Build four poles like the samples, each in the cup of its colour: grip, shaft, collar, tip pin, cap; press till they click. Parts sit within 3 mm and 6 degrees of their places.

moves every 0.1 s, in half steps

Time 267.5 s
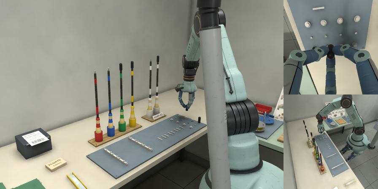C519 R566623559501600498483502599008t500487646i511506646m490506646e569509489

R411420461496476499500
R408420461496476499500
R406420460496476499500
R406422460497478501500
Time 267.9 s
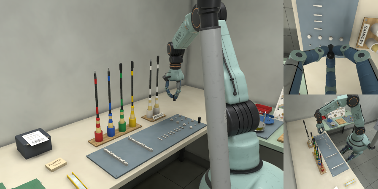C519 R547605551503600497466504594008t500487646i511506646m490506646e565504478

R404422459497478501500
R406424460497480501500
R407424463497482501500
R405422462500482500500
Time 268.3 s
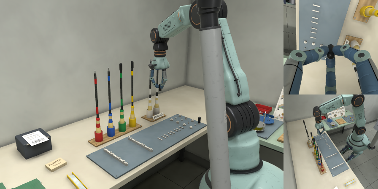C519 R526588542504600496452505588008t500487646i511506646m490506646e562501471

R404422459500482500500
R406426460499484502500
R405426462499486502500
R404426463499486502500
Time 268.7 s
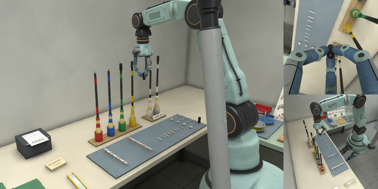C519 R505571534505600497441505581008t500487646i511506646m490506646e557502469

R404428463499484502500
R401430464501482503500
R398434465501478503500
R402446470501476506500
